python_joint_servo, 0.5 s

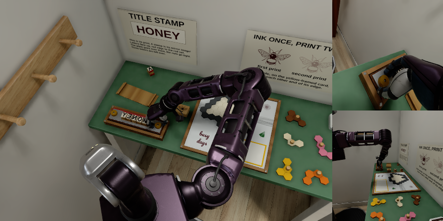R joints 99 48 -126 107 112 -28 -38, 450 -103 40, 0 0 -100, 22 98 0, 35, tips 13 16 104, 20 63 106, 5 63 106, -8 34 55, -18 33 48. Torso joints 673. Base. Camera -107 -69 980, 54 -7 -84, -29 -95 -10
arm.servo_j([1.735, 0.833, -2.193, 1.869, 1.960, -0.485, -0.663])
arm.gripper.move(0.035)
arm.move_thumb(0.013, 0.016, 0.104)
arm.move_index(0.020, 0.063, 0.106)
arm.move_middle(0.005, 0.063, 0.106)
arm.move_ring(-0.008, 0.034, 0.055)
arm.move_little(-0.018, 0.033, 0.048)
torso.move(0.673)
base.move(0.000, 0.000, 0.000)

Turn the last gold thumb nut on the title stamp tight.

arm.servo_j([1.682, 0.837, -2.117, 1.829, 2.034, -0.574, -0.823])
arm.move_little(-0.017, 0.033, 0.051)
